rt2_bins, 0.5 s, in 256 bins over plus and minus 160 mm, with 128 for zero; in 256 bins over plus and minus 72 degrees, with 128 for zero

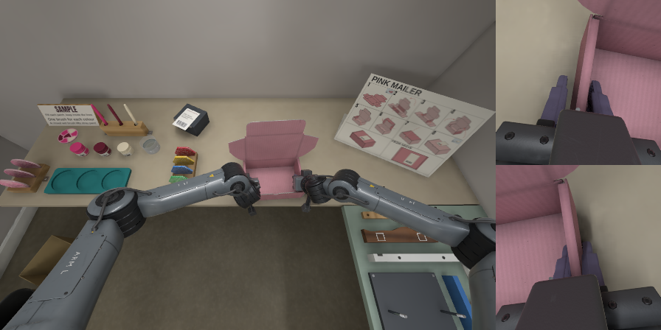R 551 -213 28, 57 4 -82, 7 -100 0, 13. L 536 11 27, 57 4 -82, 7 -100 1, 30. Base. Head 0 62. Camera 225 0 752, 47 0 -88, 0 -100 0

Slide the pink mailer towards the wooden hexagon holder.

0 128 128 128 128 128 128 237 126 143 181 115 140 117 185 128 128 128 128 128
